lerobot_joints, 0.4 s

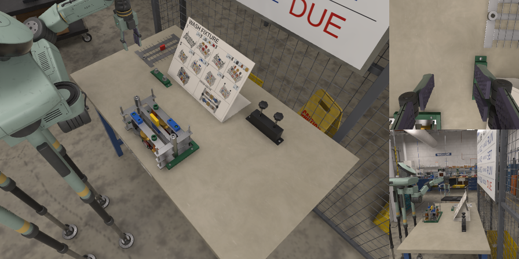R joints -83 111 67 102 -116 -107 63, 618 197 203, 0 0 -100, 100 0 0, 52. Torso joints 610. Base. Camera 174 -773 958, 38 45 -81, 76 -65 0
{"j1.pos": -82.6, "j2.pos": 111.2, "j3.pos": 67.2, "j4.pos": 101.5, "j5.pos": -116.4, "j6.pos": -106.5, "j7.pos": 62.7, "grip.pos": 44, "t1.pos": 610.0, "forward.pos": 0.0, "left.pos": 0.0, "turn_left.pos": 0.0}

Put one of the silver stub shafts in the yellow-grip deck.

{"j1.pos": -81.3, "j2.pos": 110.6, "j3.pos": 68.4, "j4.pos": 101.7, "j5.pos": -115.5, "j6.pos": -105.6, "j7.pos": 61.9, "grip.pos": 44, "t1.pos": 610.0, "forward.pos": 0.0, "left.pos": 0.0, "turn_left.pos": 0.0}
